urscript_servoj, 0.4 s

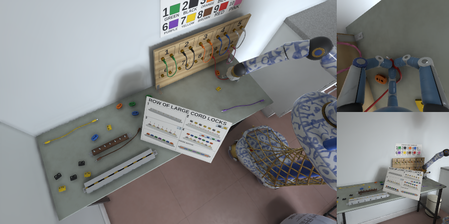R joints -34 68 20 76 -66 54 -54, 541 327 24, 41 -29 -87, -70 51 -50, 8, tips 0 -11 130, 12 5 133, -12 5 132. Torso joints 588. Base. Camera -21 986 1016, 38 -16 -91, -29 -96 4
servoj([-0.5974, 1.1818, 0.3513, 1.3257, -1.1585, 0.9358, -0.9367])
rq_move(241)
set_thumb([0.000, -0.011, 0.130])
set_index([0.012, 0.005, 0.133])
set_middle([-0.012, 0.005, 0.132])
set_torso([0.588])
set_base([0.000, 0.000, 0.0000])

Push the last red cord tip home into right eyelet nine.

servoj([-0.5183, 1.1585, 0.4271, 1.2974, -1.0706, 0.9430, -1.0729])
rq_move(255)
set_thumb([0.000, -0.008, 0.129])
set_index([0.003, 0.002, 0.126])
set_middle([-0.003, 0.002, 0.126])
set_base([0.000, 0.000, 0.0001])
